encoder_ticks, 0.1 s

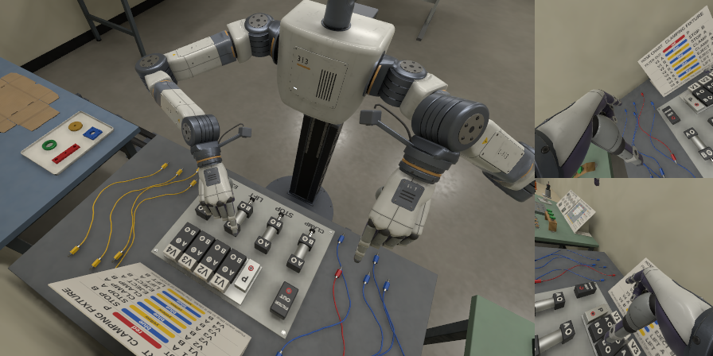R joints 76 40 -76 109 62 -46 37, 567 -7 267, 10 33 -94, 74 60 29, 71, tips 15 -12 123, 15 104 124, 6 44 75, -10 40 66, -22 39 60. L joints 92 59 -58 110 75 -97 45, 533 282 432, 0 0 -100, -100 0 0, 71, tips 15 12 123, 15 -104 124, 6 -44 75, -10 -40 66, -21 -39 60. Torso joints 764. Base. Camera 814 211 897, -51 -26 -82, -50 87 3
2913,2503,1183,3283,2756,1525,2465,71,15,-12,123,15,104,124,6,44,75,-10,40,66,-22,39,60,3098,2721,1392,3299,2896,942,2559,71,15,12,123,15,-104,124,6,-44,75,-10,-40,66,-21,-39,60,764,0,0,2048

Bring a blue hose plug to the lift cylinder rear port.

2900,2512,1173,3279,2820,1454,2519,71,15,-12,123,16,106,124,6,43,75,-10,40,66,-21,40,59,3098,2721,1392,3299,2896,942,2559,71,15,12,123,15,-106,124,6,-44,75,-10,-40,66,-21,-39,60,764,0,0,2048
